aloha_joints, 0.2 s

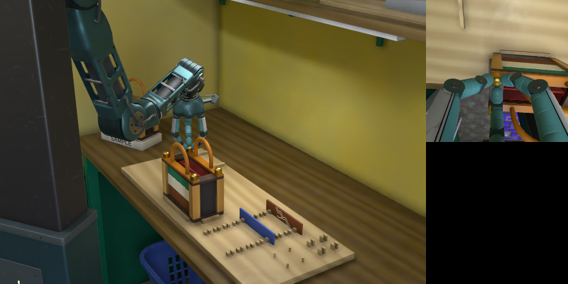R joints 12 14 94 25 -77 142, 508 -43 171, -1 0 -100, -88 -47 1, 14, tips 0 -15 153, 13 8 152, -13 7 153. Torso joints 823. Base. Camera -843 -684 813, 85 36 -39, 38 -92 -1
[0.204, 0.244, 1.640, 0.432, -1.344, 2.472, 0.09, 0.000, -0.015, 0.153, 0.013, 0.008, 0.152, -0.013, 0.007, 0.153, 0.823, 0.000, 0.000, 0.000]

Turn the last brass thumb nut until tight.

[0.218, 0.250, 1.644, 0.489, -1.391, 2.376, 0.08, 0.000, -0.014, 0.152, 0.012, 0.008, 0.152, -0.012, 0.007, 0.152, 0.823, 0.000, 0.000, 0.000]
